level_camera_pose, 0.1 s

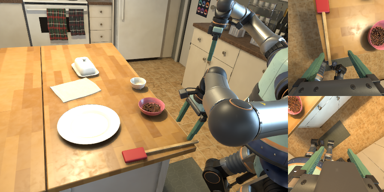R 354 344 942, 0 100 0, 37 0 93, 80. L 198 502 585, -22 97 4, -32 -12 94, 80. Camera 1427, 5 54 84, 100 -9 0
R588586486500600500537500593080 L550626396478597504468488594080

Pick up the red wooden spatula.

R589586486 L541624392460591494469493595080
